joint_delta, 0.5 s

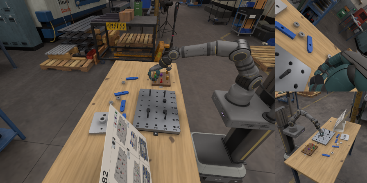R joints -25 35 -39 77 22 39 -1, 633 -18 141, 0 0 -100, 97 -23 0, 17, tips 12 25 105, 18 53 106, 3 55 105. Torso joints 506. Base. Camera 656 762 633, 9 -79 -61, -99 -10 -1

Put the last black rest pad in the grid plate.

R483584581460517438478485t502512497i499492498m500498499 B500500500
